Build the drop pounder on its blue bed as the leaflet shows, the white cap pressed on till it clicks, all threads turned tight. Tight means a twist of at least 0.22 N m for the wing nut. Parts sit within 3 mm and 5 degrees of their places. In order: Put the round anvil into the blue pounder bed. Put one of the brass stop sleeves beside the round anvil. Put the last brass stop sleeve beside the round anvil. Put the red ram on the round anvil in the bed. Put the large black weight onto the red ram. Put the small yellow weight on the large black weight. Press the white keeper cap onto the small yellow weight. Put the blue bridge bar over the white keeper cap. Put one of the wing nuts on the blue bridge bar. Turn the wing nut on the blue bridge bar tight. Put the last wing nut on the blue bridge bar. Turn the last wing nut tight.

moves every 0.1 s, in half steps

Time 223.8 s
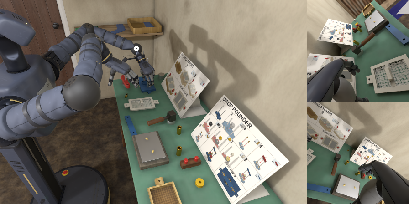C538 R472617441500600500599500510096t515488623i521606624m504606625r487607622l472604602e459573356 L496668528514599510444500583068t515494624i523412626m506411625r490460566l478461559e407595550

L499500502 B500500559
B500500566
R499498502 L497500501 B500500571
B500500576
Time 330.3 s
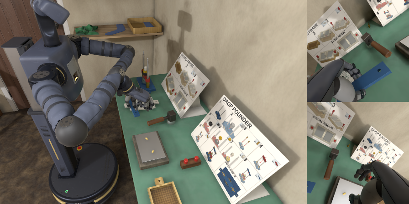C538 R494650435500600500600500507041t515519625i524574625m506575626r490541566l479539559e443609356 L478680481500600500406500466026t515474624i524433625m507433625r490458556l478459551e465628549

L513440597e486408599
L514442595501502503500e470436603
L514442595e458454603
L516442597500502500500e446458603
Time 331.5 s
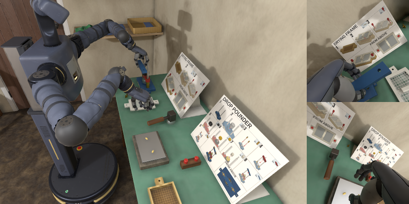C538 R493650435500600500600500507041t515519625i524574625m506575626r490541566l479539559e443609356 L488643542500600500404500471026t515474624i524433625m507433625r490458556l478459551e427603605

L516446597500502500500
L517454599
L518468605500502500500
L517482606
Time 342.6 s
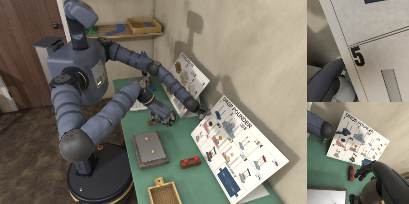C538 R517650410500600500599500486041t515519625i524574625m506575626r490541566l479539559e452610343 L587702467516599496427509432034t515478624i524430626m506428625r490460566l479461559e509636511

Lt500496500i500506500m500505500
Lt500496500i500506500m500505500
Lt500495500i500506500m500505500
Lt500495500i500506500m500505500
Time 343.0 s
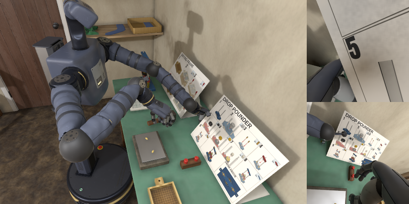C538 R517650410500600500599500486041t515519625i524574625m506575626r490541566l479539559e452610343 L587704467516599496427509432024t515474625i524437626m506435625r490460566l479461559e509637510

Lt500494500i500506500m500505500
Lt500494500i500507500m500505500
Lt500496500i499502500m500505500
Lt500499499i499501499m500505500
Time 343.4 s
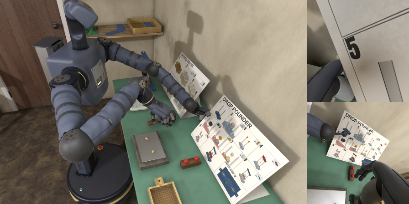C538 R517650410500600500599500486041t515519625i524574625m506575626r490541566l479539559e452610343 L587704467516599496427509432013t515471625i525442627m506442626r490460566l479461559e509637510

Lm500505500
Lm500506500
Lt500494499i500504499m500501499
Lt500489498i499506498m500501498r500500498l500500499
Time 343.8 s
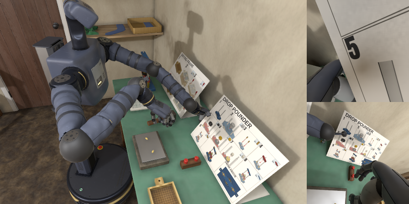C538 R517650410500600500599500486041t515519625i524574625m506575626r490541566l479539559e452610343 L587704467516599496427509432011t515471624i524442626m506448625r490460566l479461559e509637510

Lt501485496i498508497m500503497r500500497l501500497
Li498509497r500500497
L500502500i498510497r500500497l501499497
Lr500500497
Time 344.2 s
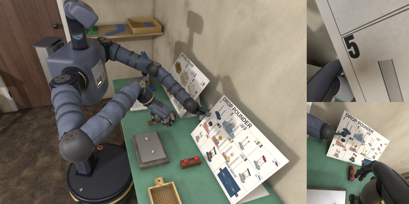C538 R517650410500600500599500486041t515519625i524574625m506575626r490541566l479539559e452610343 L587704467516599496427509432008t514468624i524442626m506448624r490460563l479461556e509637510

Lt503488497r500500497l500500498
Lr500500497l500500498
hold
L500496500500502500500r500499497l500499498
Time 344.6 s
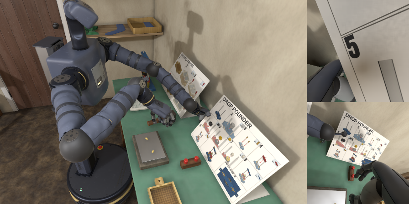C538 R517650410500600500599500486041t515519625i524574625m506575626r490541566l479539559e452610343 L587704467516599496427509432008t514468624i524442626m506448624r490460559l479460554e509637510

L501482498501510503500
L502464497502520504500t503490498i498509497m500501500l500499498
L503452495502528504500t502491498r500499499
L498446492504532505500l500499499
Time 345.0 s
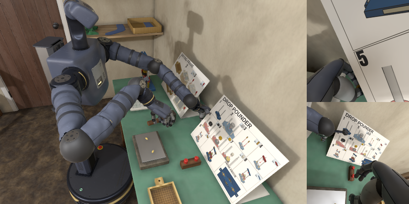C538 R517650410500600500599500486041t515519625i524574625m506575626r490541566l479539559e452610343 L587698466513599495419508442008t515468625i524442626m506448624r490459557l478459552e511633516

L486440489504528505500r499499499
L466434486502522504500t503491497r499499499
L444426484501512503500e510458546
L435420488499506502500t503489497m499502499r500499499e508456540
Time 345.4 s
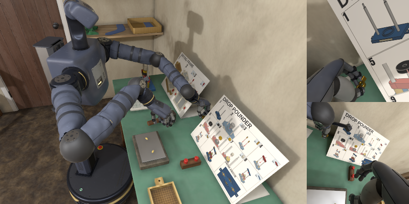C538 R517650410500600500599500486041t515519625i524574625m506575626r490541566l479539559e452610343 L580684463510599495410507457008t515468624i524442626m506448624r490458556l478458551e514626525

L438412502500508500500t503488496i498510496e506452548
L447404517498514499500t503487496i498511496
L457400528497518501500
L463400534499520502500
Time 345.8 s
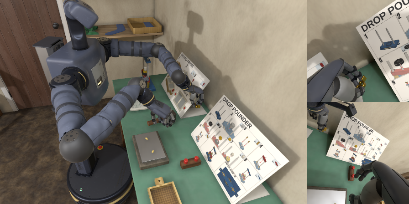C538 R517650409500600500599500486041t515519625i524574625m506575626r490541566l479539559e452610343 L568664466511599493406508465007t515468624i525442626m505449624r490457556l478458551e514616538

Re500502500 L465400537499520502500i497511496e490450566
L466398536497522501500e485450566
L466398536497522501500e482452560
L466400536499520502500e479454557
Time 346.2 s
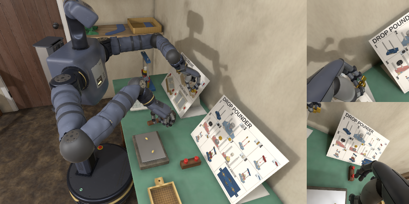C538 R517650410500600500599500486041t515519625i524574625m506575626r490541566l479539559e452611343 L561642473510599490402508481007t515468624i525442626m505449624r490457556l478458551e512606551

L467398538500520500500
L470400541498522499500
L476406551497524501500
L490416566497526501500t503489497
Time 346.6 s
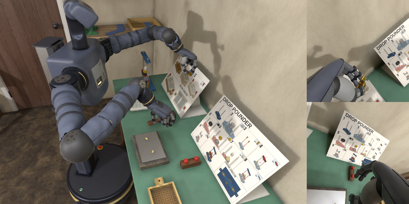C538 R517650409500600500599500486041t515519625i524574625m506575626r490541566l479539559e452611343 L555621482508599488400508497007t515468624i524442626m505449624r490457556l478458551e506598563

L508434582497526501500t502490497m501500500
L522456591497524501500t502492498i498510496m501499500e458502568
L530478582498520499500e464508555
L526490561498514499500t503490498e475512536
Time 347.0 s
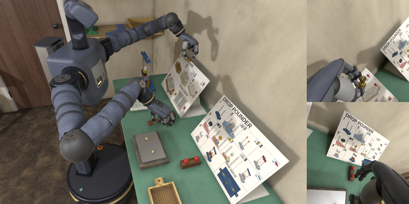C538 R517650410500600500599500486041t515519625i524574625m506575626r490541566l479539559e452610343 L557611498506599485401508513008t515468624i525442626m506449624r490457556l478458551e498598577

L514498530t503488497i497510497e486506519
L505500508500502500500m500501500e498502503
Lt503490497
Lt503491497i498510496m499500500
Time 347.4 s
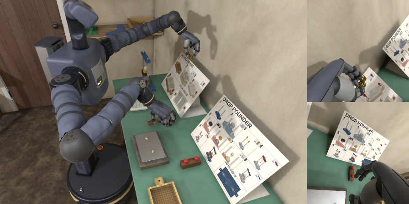C538 R517650410500600500599500486041t515519625i524574625m506575626r490541566l479539559e452610343 L560611504506599485402509517008t515468624i524442626m506448624r490457556l478458551e496599580

Lm500499500 B499500502
Lt502491498 B493500511
Lt502491498i498508497m500501500 B484500526
L494496506t502494499i498507498m500499500r500500501 B473499539
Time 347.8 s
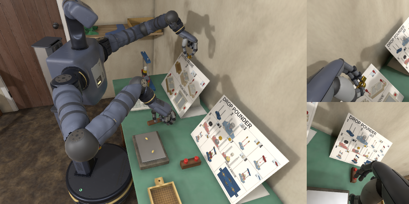C538 R518651413500600500599500489041t515519625i524574625m506575626r490541566l479539559e455610345 L558611508506599485401508514009t515469624i524443626m506448624r490457556l478458551e488599584

R493494507 L489494510t503493498r500500502l501501501 B465499547
Lt503491498m500500499 B460499555
Lt502493499m500500501 B457498561
Lm500500501l500500501 B457498564
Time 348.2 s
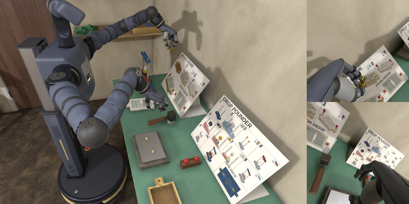C538 R509650437500600500600500509041t515519625i524574625m506575626r490541566l479539559e461610357 L530611539509599486401509495009t516469625i524442626m506448624r490457558l479459552e450599598

Lr500501501 B459499560
Lt502493498 B465499552
B472500542
B482500527
